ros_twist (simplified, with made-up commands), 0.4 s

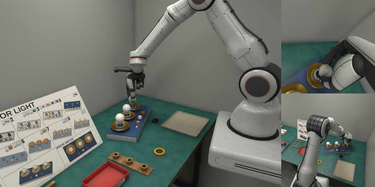R 676 -242 110, 1 1 -100, 55 -84 0, 36, tips 21 35 177, 34 91 178, 9 92 178, -14 59 81, -31 58 73. Base. Camera 151 775 594, 39 -84 -37, -91 -41 -1

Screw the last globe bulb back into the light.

twist: {linear: {x: 0.001, y: -0.005, z: 0.000}, angular: {x: -0.01, y: 0.00, z: -1.73}}
gripper: {position: 0.021}
thumb: {thumb_x: 0.001, thumb_y: 0.007, thumb_z: -0.003}
index: {index_x: -0.001, index_y: -0.003, index_z: 0.000}
middle: {middle_x: 0.002, middle_y: -0.004, middle_z: -0.001}
ring: {ring_x: -0.002, ring_y: 0.005, ring_z: -0.003}
little: {little_x: -0.001, little_y: 0.001, little_z: -0.003}
cmd_vel: {linear: {x: 0.000, y: 0.000}, angular: {z: 0.000}}
